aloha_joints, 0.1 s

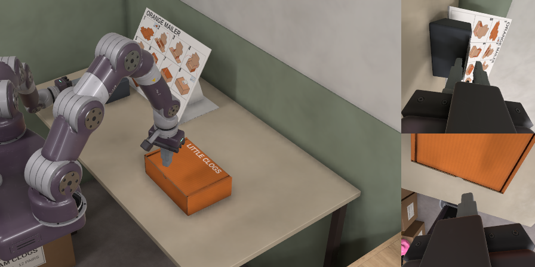R joints -16 38 7 107 13 24 -24, 452 -52 164, 5 11 -99, 49 -87 -7, 0. L joints 61 93 20 34 -64 -74 118, 509 599 78, 100 2 0, 1 -1 100, 24. Torso joints 793. Base. Camera -299 -1301 1349, 46 66 -60, 82 -57 0
[1.065, 1.630, 0.355, 0.597, -1.119, -1.300, 2.060, 0.26, -0.285, 0.666, 0.125, 1.859, 0.218, 0.415, -0.426, 0.00, 0.793, 0.000, 0.000, 0.000]

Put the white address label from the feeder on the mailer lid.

[1.052, 1.650, 0.338, 0.580, -1.100, -1.290, 2.072, 0.26, -0.287, 0.666, 0.125, 1.860, 0.216, 0.416, -0.423, 0.00, 0.793, 0.000, 0.000, 0.000]
